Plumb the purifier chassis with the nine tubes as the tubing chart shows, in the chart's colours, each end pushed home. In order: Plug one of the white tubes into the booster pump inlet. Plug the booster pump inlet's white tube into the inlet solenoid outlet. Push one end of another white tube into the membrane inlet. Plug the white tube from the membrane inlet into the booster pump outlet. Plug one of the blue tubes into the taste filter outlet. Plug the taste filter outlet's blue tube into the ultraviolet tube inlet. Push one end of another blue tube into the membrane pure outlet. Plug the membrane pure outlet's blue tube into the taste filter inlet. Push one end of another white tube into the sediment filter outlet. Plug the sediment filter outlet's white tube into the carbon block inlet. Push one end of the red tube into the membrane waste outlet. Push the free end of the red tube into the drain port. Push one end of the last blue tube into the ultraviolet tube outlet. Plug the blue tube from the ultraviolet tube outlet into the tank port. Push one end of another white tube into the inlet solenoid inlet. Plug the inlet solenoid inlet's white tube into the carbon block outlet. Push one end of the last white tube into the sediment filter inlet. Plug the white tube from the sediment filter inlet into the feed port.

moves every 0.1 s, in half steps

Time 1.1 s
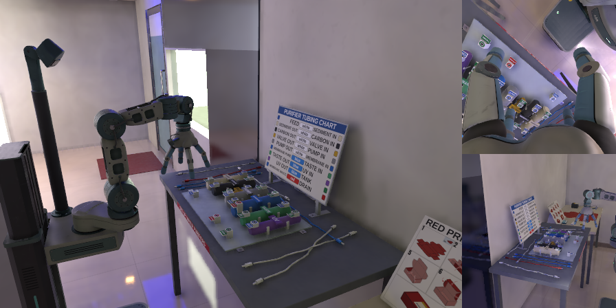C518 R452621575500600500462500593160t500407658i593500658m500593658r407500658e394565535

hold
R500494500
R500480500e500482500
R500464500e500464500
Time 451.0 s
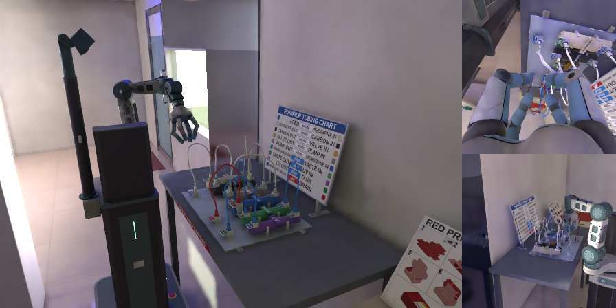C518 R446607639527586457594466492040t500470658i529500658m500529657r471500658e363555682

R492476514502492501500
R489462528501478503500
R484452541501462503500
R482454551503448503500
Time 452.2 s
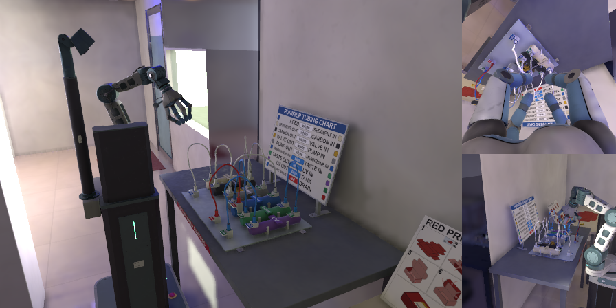C518 R439591666549586484577466554040t500470658i529500658m500529657r471500658e342558680

hold
hold
hold
hold
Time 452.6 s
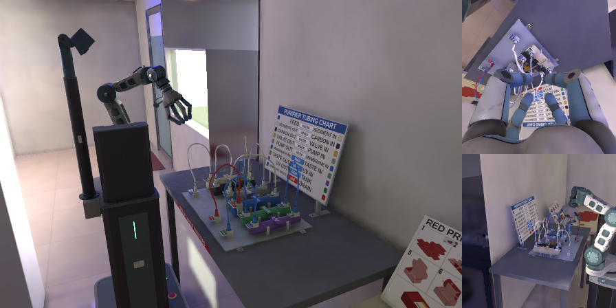C518 R439591666549586484577466553040t500470658i529500658m500529657r471500658e342558680

hold
hold
hold
hold
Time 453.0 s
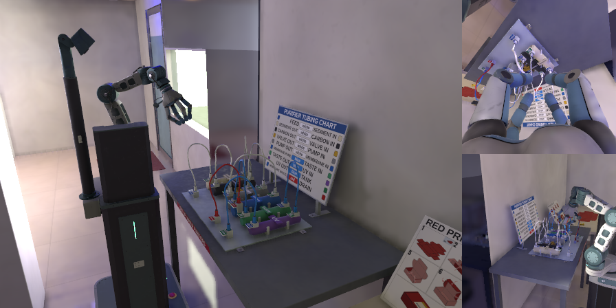C518 R439591666549586484577466553040t500470658i529500658m500529657r471500658e342558680

done
